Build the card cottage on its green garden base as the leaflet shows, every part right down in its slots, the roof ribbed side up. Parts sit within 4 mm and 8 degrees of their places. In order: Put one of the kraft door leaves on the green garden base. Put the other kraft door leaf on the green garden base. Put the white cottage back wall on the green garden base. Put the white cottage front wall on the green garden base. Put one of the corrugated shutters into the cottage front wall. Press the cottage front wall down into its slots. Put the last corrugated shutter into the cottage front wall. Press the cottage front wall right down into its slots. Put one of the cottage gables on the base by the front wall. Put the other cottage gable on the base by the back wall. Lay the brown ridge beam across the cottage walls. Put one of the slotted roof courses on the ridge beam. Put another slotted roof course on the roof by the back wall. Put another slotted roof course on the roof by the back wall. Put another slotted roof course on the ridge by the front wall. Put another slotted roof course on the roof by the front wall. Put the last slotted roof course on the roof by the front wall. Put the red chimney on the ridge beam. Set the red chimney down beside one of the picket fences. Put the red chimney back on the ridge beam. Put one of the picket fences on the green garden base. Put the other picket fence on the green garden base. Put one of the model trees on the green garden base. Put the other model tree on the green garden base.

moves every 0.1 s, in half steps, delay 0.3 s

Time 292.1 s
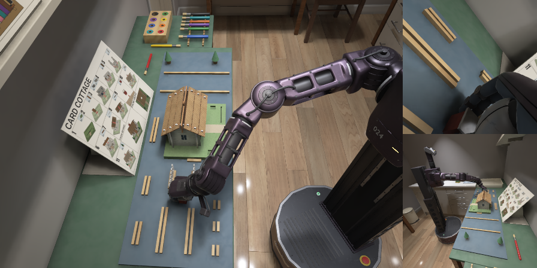C553 R477712346502599517401500514021t513520605i520554606m505554606r492534556l482533550e539644385

R502488500m500493497r500500497l501500498
R502480500i499492498m500492497l501500498
R504474499r500500498
R502474498r500500498l500500498
R502480498
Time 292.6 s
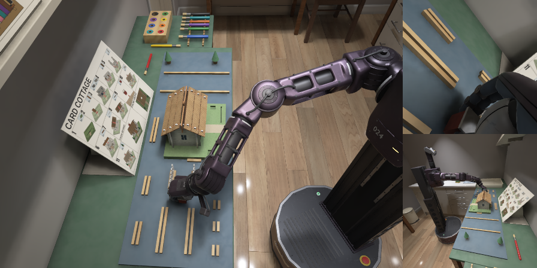C553 R477711346502599517401500514019t513522604i520554605m506554605r492534552l483533547e539643386

Rt502516496r499500498l500500498
R504498499
hold
Rr500501498l500501499
hold
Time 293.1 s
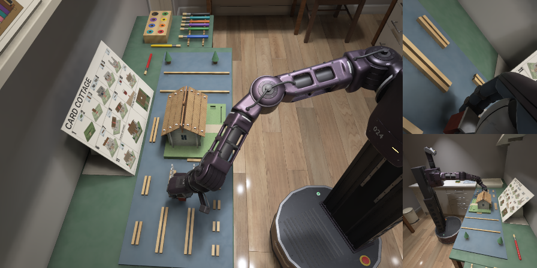C553 R477707346502599517401500514019t513522604i520554606m506554605r492534549l482533544e539641387

R502496500
R502486500
R503468504500498500500
R503442516500488500500
R503422532500478500500
R504418548500468500500e495434590
R506426558500462498500
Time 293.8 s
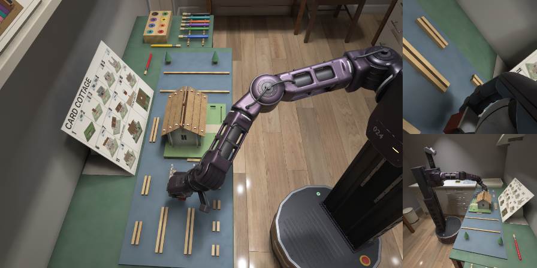C553 R477705346502599517401500514019t513522604i520554606m506554605r492534548l482534543e538639388

R506438562500460498500
R506446562500458498500
R504454562500458498500
R505458564500458498500
R505462564498458498500
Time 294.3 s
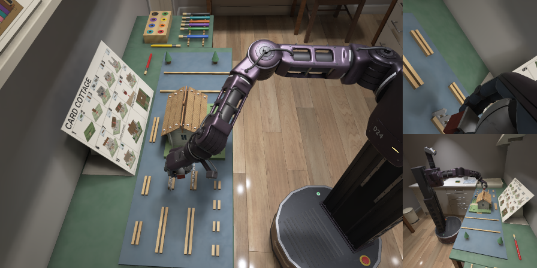C553 R477687359498599517401500484019t513522604i520554606m506554605r492534548l482534543e538625413

R504464562498458500500e527488575
R504468562500458500500
R504468562500460498500
R506470562500458498500
R505470564500458498500
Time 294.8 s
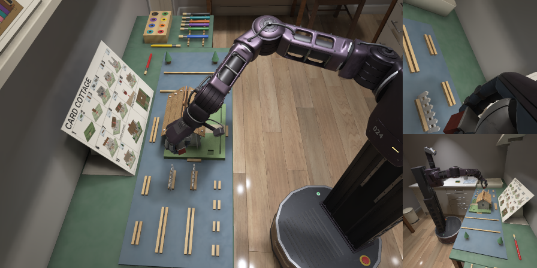C553 R477677375492599514413500450019t513522604i520554606m506554605r492534548l482534543e544622433

R505470564500458500500
R504470562500458500500
R506472562500456500500
R504472562500456498500
R505474564500456498500
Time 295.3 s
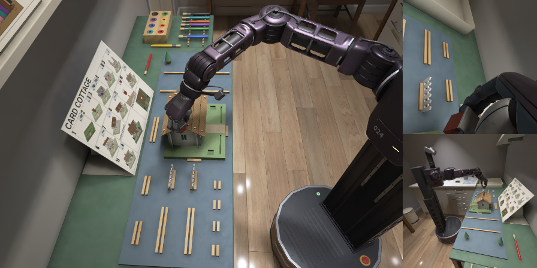C553 R478670391489599510435501424019t513522604i520554606m506554605r492534548l482534543e551624444

R504478562500458500500
R504484562500458500500
R504492562500458500500
R504508558500460498500
R502524550500466500500
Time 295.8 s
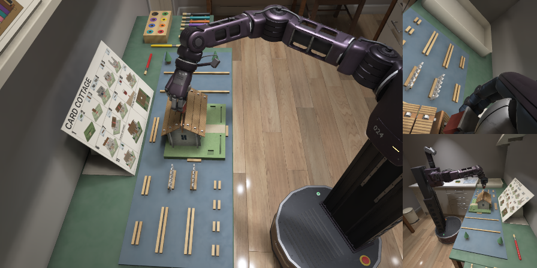C553 R478664406487599505466500406019t513522604i520554606m506554605r492534548l482534543e552626447

R503534532500478500500
R503532516502488500500
R503520504
hold
Rt503516495m499493498r500501499l500501499
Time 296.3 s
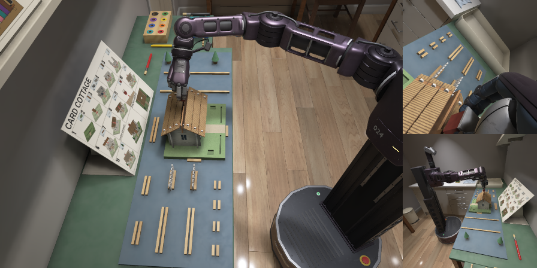C553 R478668418487599500492499400019t513522604i520554606m506554605r492534548l482534543e549629443

R504498499
hold
R504500499
R502504498
R502510498
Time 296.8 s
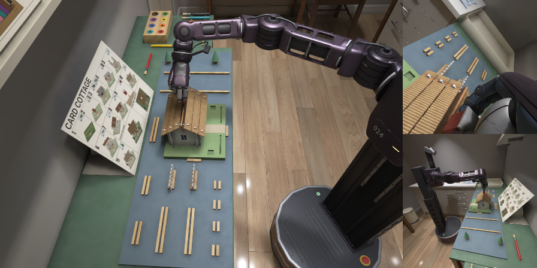C553 R478670418487599501493500400019t514523604i520554606m505554606r492535547l482535543e549630443

R502512498
R502510500t500515496i499491497r500501500
hold
R502506500
hold
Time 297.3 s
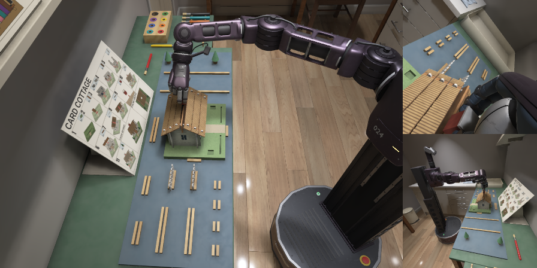C553 R478672418487599501493500400019t514523604i520554606m505554606r492535547l482535542e549630443

hold
R500514500499496496500
R498518500497494494500
R498522498497494494500
R500512498e489490482
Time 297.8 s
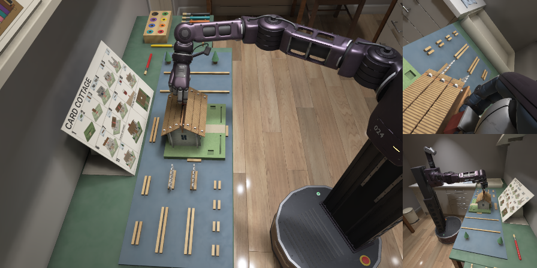C553 R479672418487599501493500400019t513522604i520554605m505554605r492536547l482535542e549631443

hold
hold
hold
hold
hold
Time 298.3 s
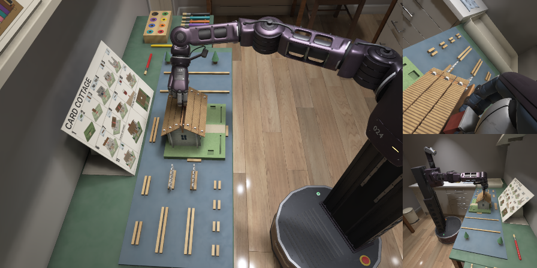C553 R478675418490599499497499400019t513522604i520554605m505554606r492536547l482535542e546630438

Rt501513497i499493498m500495498
R504500497t500505499i500497499m500498499
Rt500499500i500501500m500501500
R502498500t500497500i500503500m500503500
R502490500t500495500i500505500m500505500e499490496
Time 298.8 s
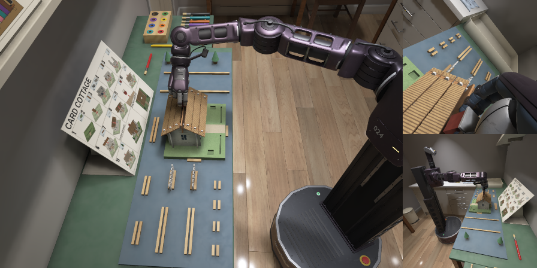C553 R478675418490599499497499400020t513522604i521554605m505554606r492536547l482535542e546630438

R504480497t500490500i500512500m500512500r500500501l500499501e495478495
R503464495t500493500i500509500m500509500r500498505l500498504e496464490
R506456497t500497500i499505500r500499504l500499503e496458487
R504458497500500500500r500498504l501499505e497458482
R504468499r500498503e497468484
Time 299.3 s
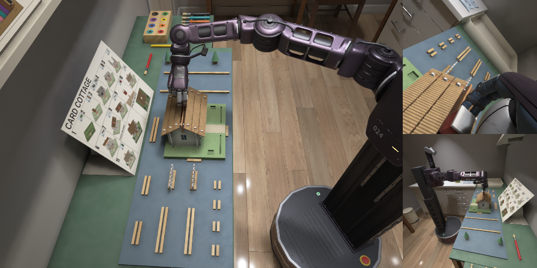C553 R478673418490599499497499400037t513514605i521563606m505564606r492536548l482534543e546628438

R502482500r500499503l501499503e496482487
Re499496494
R504498499l500500501
Rr500501501
hold
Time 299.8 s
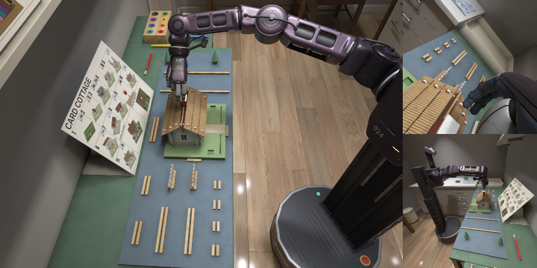C553 R478666418490599499497499400041t513513605i520566606m505566606r492533554l482533549e546619435

R504496499500506500500t500512500i500488500m500487500
R504494499498516500500
R504490499498528500500t500506500i500494500m500494500e528488544
R506486497496536501500t501511497i499494498m500494497l500500499e533488553
R505486493496540501500t500503500i500497500m500498500l500500501e536498555
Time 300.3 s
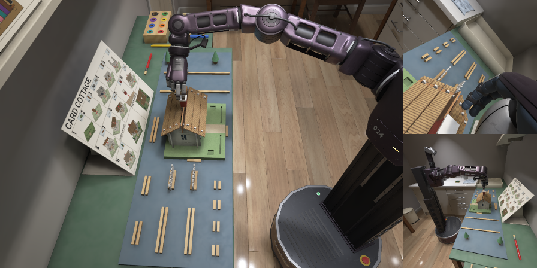C553 R478665418490599499494498400028t513519605i520559606m505559606r492534555l482533550e546619435

R504490489496542501500t500509497i500493498m500493498l500500499e535500549
R504494485496542501500t502520492i499488496m499488495r500500498l500500498e532506543
R505500479496542501500t499498501i500501500m500501500r500500501l501500500e529508538
R507510468496542501500i501506502l500500501e523508531
R509520458496542501500t499489504e516508522
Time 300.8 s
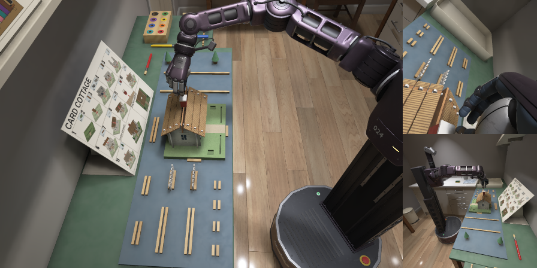C553 R478663417490599500460496408000t514535601i519547603m505547603r492534555l482533549e555616448

R509530446496542501500e510506512
R509538436496542501500e500506502
R510542429496542501500e493504493
R512544429494542501500e485504484
R512544429494544501500e478506475
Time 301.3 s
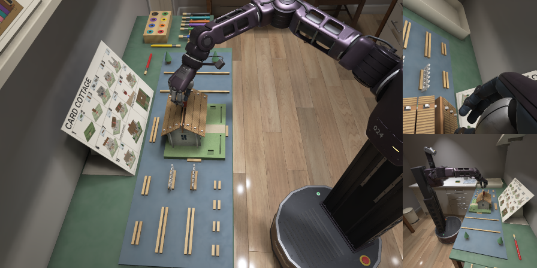C553 R480669406489599501431493428013t512526605i520553605m505552605r492534556l482533550e558618453

R512546429494544499500e473520472
R512544427496542501500e467520463
R510544429496542501500e464522455
R510544427496544503500e460516442
R510546429494544501500
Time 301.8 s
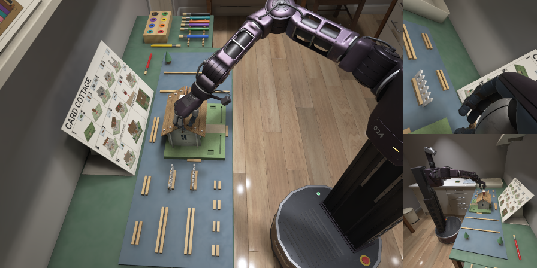C553 R482680389490600500410491456013t513526605i520553605m505552605r492534556l482533550e552620446

R511548431494542501500
R511554433496540501500
R510558441496536501500
R508558454498528500500
R507552468498518500500
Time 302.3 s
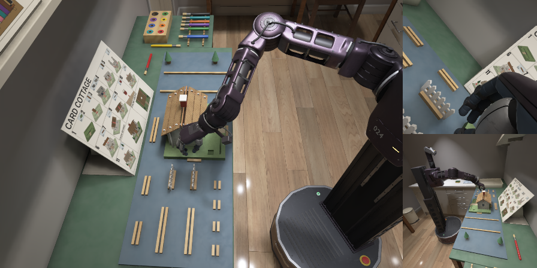C553 R484692372490599500401490490013t513526605i520553605m505552605r492534556l482533550e543626430

R505542481498510502500e491522469
R505528491
R504514497500502500500
hold
R502498500
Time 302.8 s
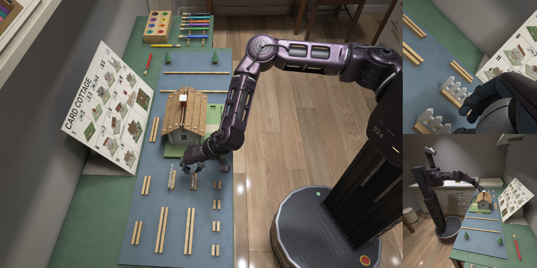C553 R485704365489599500401489505013t513526605i520553605m505552605r492534556l482533550e539632420

hold
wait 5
R502508500
R502520500
R502528500500498502500
R502526500
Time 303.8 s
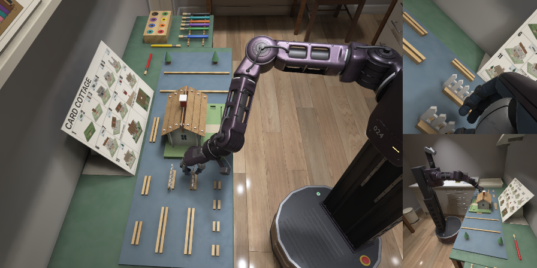C553 R485704365490599501401490506013t513526605i520553605m505552605r492534556l482533550e539633419

R504518499
hold
hold
Rt500506500i500496500m500496501
hold
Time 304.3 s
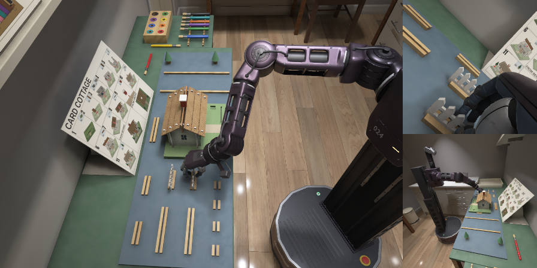C553 R485710366489599501401489505013t513526605i520553605m505552605r492534556l482533550e539636419

Rt500506500i500495500m500495500
Rt500506500i500495500m500494500
Rt500505500i500495500m500494500
Rt500501500i500494500m500499500
Rt501511496i499496498m500495497r500500499
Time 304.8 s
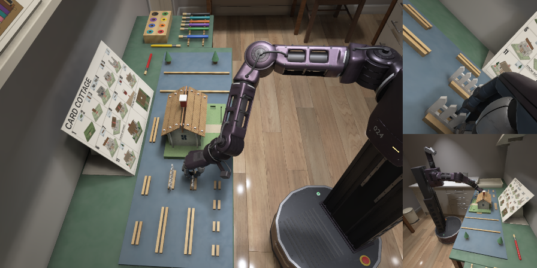C553 R486710365489599501401489505003t513532605i520548605m505548606r492534556l482533550e539636419

Rt503526488i497490495m499489493r500500497l500501498
Rt505538477i495484491m498483489l501500498
Rt506538474i495482490m498481488r500500497l501500498
R502496500t506538475i495481490l501500498
R502490500m498480487r500500498
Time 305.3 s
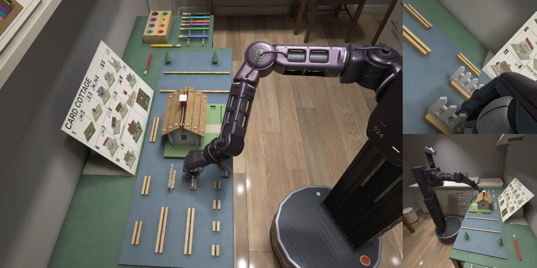C553 R486710366489599501401489505000t513535605i521545605m506545605r492534554l482533549e539636419

R502482498i495480489r500500498l500500498
R502478498r500500498l500500498
R502478498
R502486500r499500498l500501498
hold
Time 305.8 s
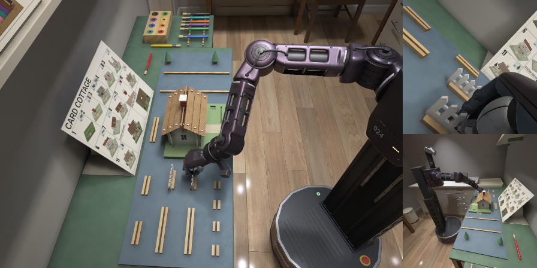C553 R486708365489599501401489505000t513536604i520545605m505545605r492534551l483533546e539636419

hold
Ri495481490r500501499l500501499
hold
R502492500
R502480500
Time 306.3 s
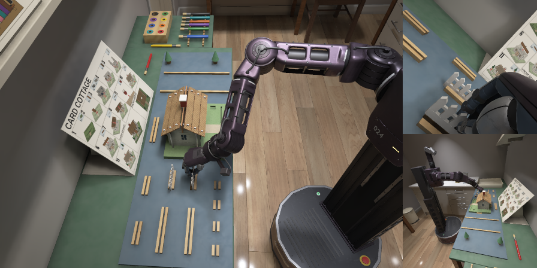C553 R485706365489599501401489505000t513536604i521545605m505545605r491534548l482534544e539634420

R502456502i496480489r500501499e504470510
R505430503e504458513
R508406511e511448529
R512394522e517446540
R519396541e525448555
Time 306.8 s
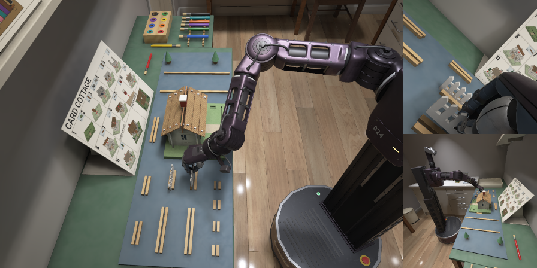C553 R485699366489599501401489505000t513536604i520545605m505545605r492535547l482535543e540630421

R527408562e537456573
R534432581502502500500
R541460597
R544490606
R545512608
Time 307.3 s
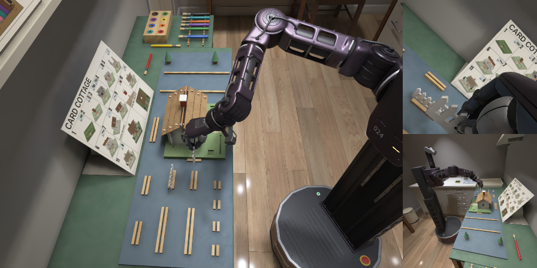C553 R489678375488599500401488505000t513536604i520545605m505545605r492535547l482535543e544620432

R542528606502500500500
R542536604
R544542602t505537476r500501500
R543544600
R541546597502502502500
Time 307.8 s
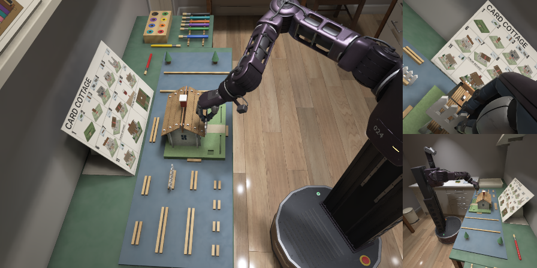C553 R500679404488599501401488505000t513536604i520545605m505545605r492535547l482535543e563626459

R538550593
R532552580
R525552563
R517550542
R513552530
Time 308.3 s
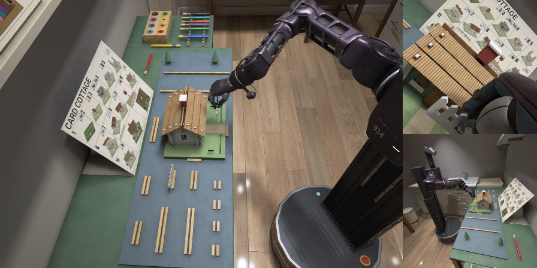C553 R509691427488599502401487506000t512536604i520545605m505545605r492536547l482535543e584636473

R510548521
R506540511
R503526504
R502512500
R502504498
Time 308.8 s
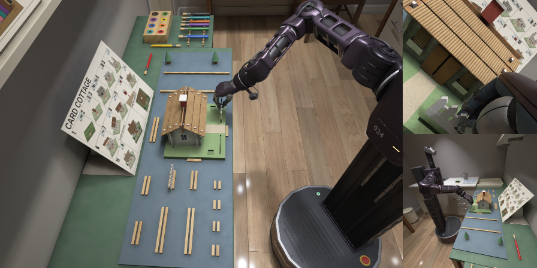C553 R512703435488599503401488506000t512536604i520545605m505545605r492536547l482535543e588638475

hold
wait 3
R499500496
R497500496
hold
hold
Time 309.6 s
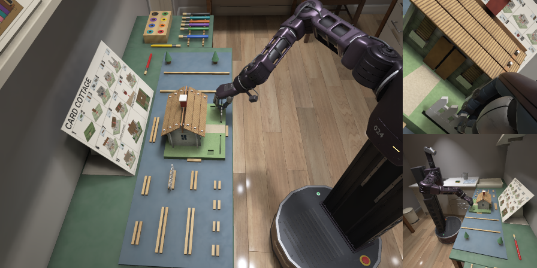C553 R512704435488599503401487506000t512536604i520545605m505545605r492536547l482535543e588638474

hold
R500500498
R500504498500500498500
R500508498
R500510498
R502512498
R502512498
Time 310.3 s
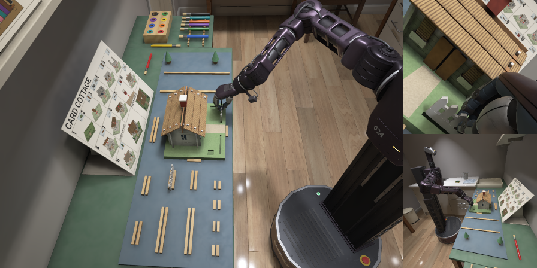C553 R512705435488599502401488506000t512536604i520545605m505545605r492536547l482535543e587638474

R502508498
hold
hold
hold
Rt502520491i498490496m499489495
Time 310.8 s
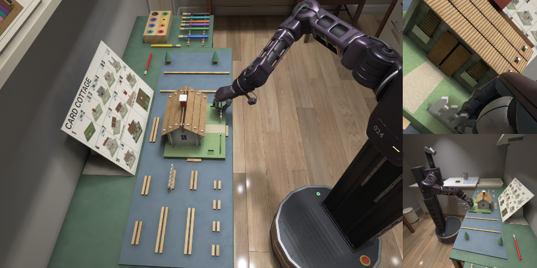C553 R512708435489599502401488506000t512536604i520545605m505545605r492536547l482535543e586638473

Rt501500500i500499500m500499500
Rt500498500i500502500m500502500
R500500498t500497500i500504500m501504500
Rt500493499i500508499m500508499r500500501l500500501
Rt500492499r500500503l501498502
Rt500495500i500503500m500503500r500499504l500498504
Rr500498506l500499503
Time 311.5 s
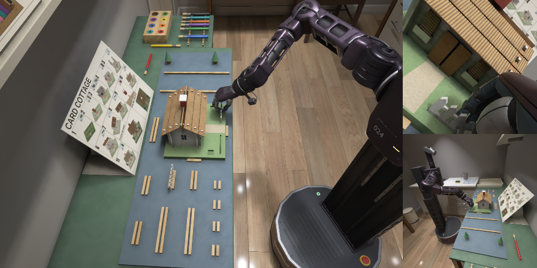C553 R512708435489599502401488506007t512531605i520550605m505550606r492536547l482535543e585638473

Rm500499500
Rr500499503l500500501
Rl500500501
Rr500500501l500500501
R502490498l500500501
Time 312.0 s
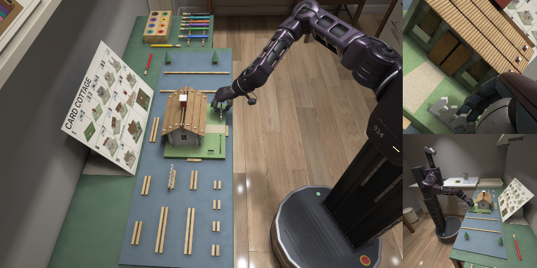C553 R512708435489599502401488506015t512526605i520553605m505553605r492534555l482533547e585638473

R502478498l500500501
R499454496l501500502e515494508
R497424494e518494509
R489402484e509492505
R480396465
R464404441
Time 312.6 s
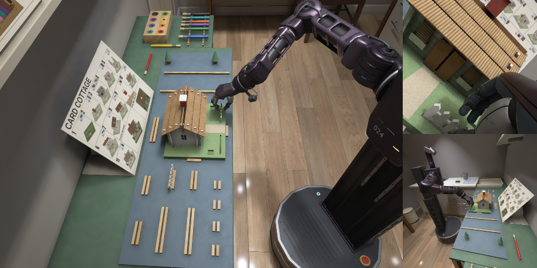C553 R511702434488599502401488506015t512526605i520553605m505553605r492534555l482533549e587637474

R450426421
R437452405
R434474398
R431486394498498500500
R433492394
